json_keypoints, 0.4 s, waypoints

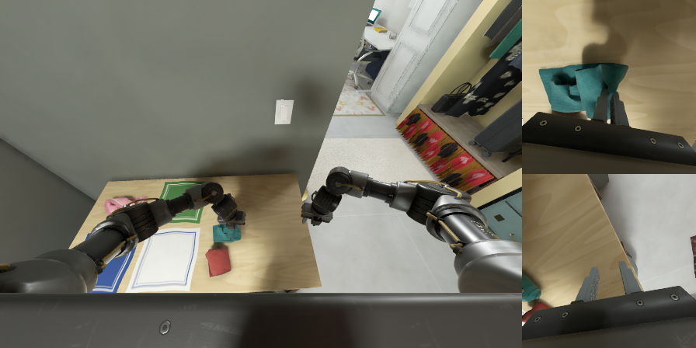R 427 -212 903, 2 7 -100, -21 -98 -8, 36. L 439 111 838, 6 -11 -99, -7 -99 11, 7. Base. Head 0 52. Camera 125 -1 1632, 61 0 -79, 0 -100 0
{"right": {"points": [425.1, -220.7, 1022.6, 433.2, -184.4, 905.1, 421.4, -239.2, 900.9]}, "left": {"points": [431.8, 125.0, 957.4, 437.8, 98.1, 839.8, 439.6, 124.6, 836.9]}, "base": [0.0, 0.0, 0.000], "head": [0.000, 0.909]}

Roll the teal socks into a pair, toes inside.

{"right": {"points": [425.3, -219.6, 1022.5, 434.0, -183.9, 904.8, 421.5, -238.5, 900.7]}, "left": {"points": [426.0, 187.7, 962.4, 433.4, 133.1, 855.1, 432.6, 157.3, 845.8]}, "base": [0.1, 0.0, -0.001]}
